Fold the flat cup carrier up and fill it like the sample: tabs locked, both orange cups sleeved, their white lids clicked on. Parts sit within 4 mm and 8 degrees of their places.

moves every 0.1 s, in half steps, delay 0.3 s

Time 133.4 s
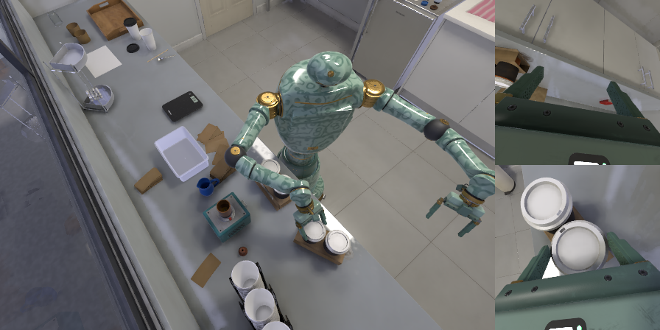C561 R559767318535580451419499441097e478720383 L678755318464582455578500438110e691726413

hold
R498494502
R497476505
R493454508
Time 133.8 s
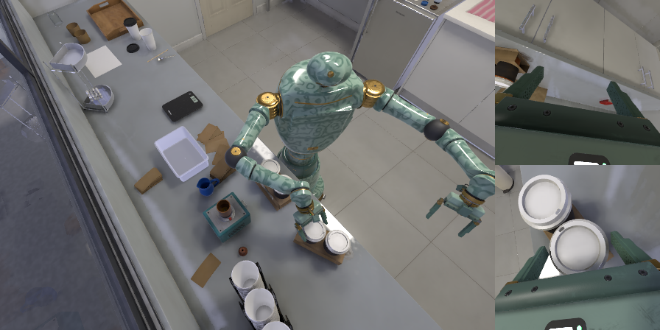C561 R559768318534581452419500441108e478720382 L678755318464582455578500438110e691726413

R491428514
R486410519
R484404524
R483412526
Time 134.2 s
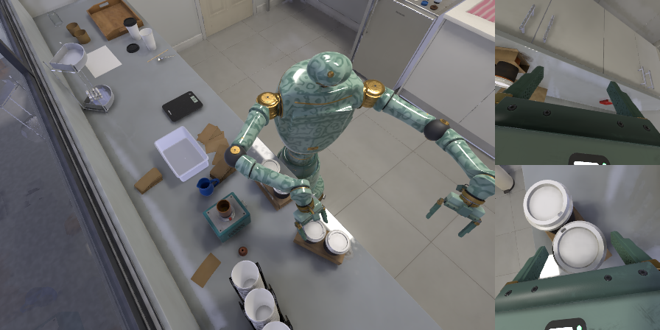C561 R558761319534581452419499441108e477716384 L678754318464582455578500438110e691726413

R484432522
R489452517
R494476509
hold
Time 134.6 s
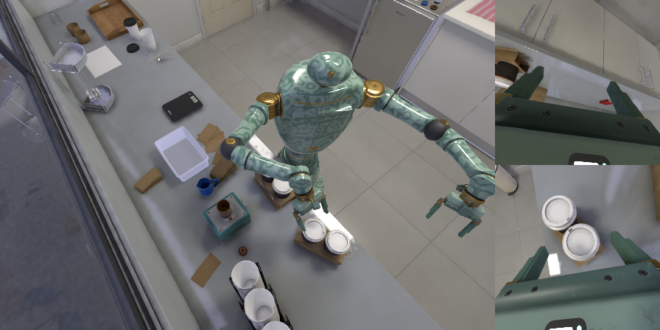C561 R555742324534581452419499441108e473707387 L678754318464582455578500438110e691726413

hold
R500500500
hold
hold
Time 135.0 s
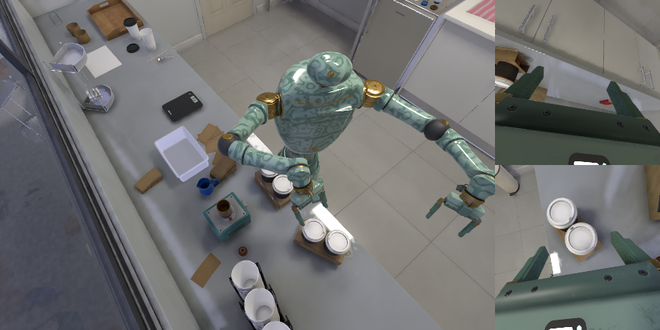C561 R553738325534581452419499441108e473705388 L678754318464582455578500438110e691726413

hold
hold
hold
hold
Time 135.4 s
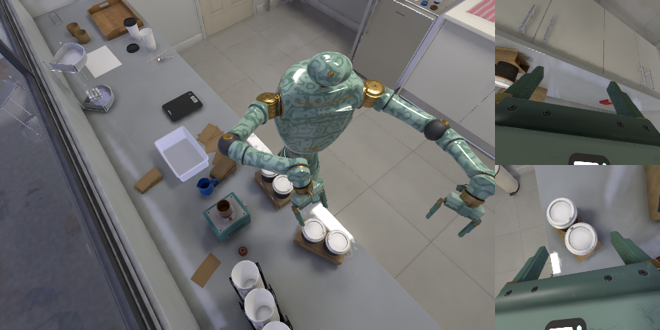C561 R553738325534581452419499441108e473705388 L678754318464582455578500438110e691726413

hold
hold
